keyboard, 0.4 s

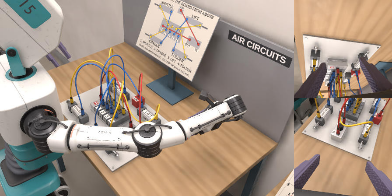R 146 816 801, -52 77 37, 58 0 82, 110. L -434 823 1293, 57 76 -30, 47 -1 88, 80. Base. Camera 1000, 0 64 77, 100 0 0

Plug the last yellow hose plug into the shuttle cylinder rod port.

L> a23 r2 s9 q1 z32
